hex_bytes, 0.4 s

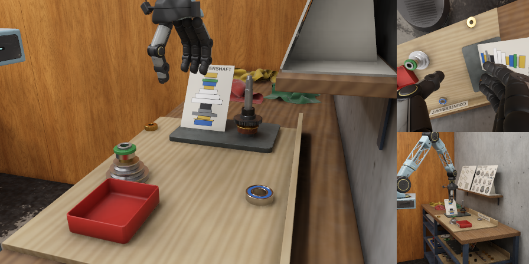R -48 162 826, 2 100 3, 62 -3 78, 85, tips 0 -55 176, 30 53 178, 0 54 178, -30 53 178. Camera 373, -1 37 93, 100 2 0

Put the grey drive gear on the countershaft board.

559BB08E47F88166A56FB800800800800800800800800800800800800
